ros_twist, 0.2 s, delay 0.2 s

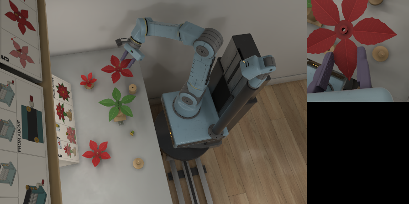R 397 -169 145, 59 34 -73, 50 -87 0, 40. Camera 517 626 1337, -16 -41 -90, -97 22 8

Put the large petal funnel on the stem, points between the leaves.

twist: {linear: {x: 0.064, y: 0.210, z: 0.067}, angular: {x: 0.02, y: 0.00, z: 0.54}}
gripper: {position: 0.030}
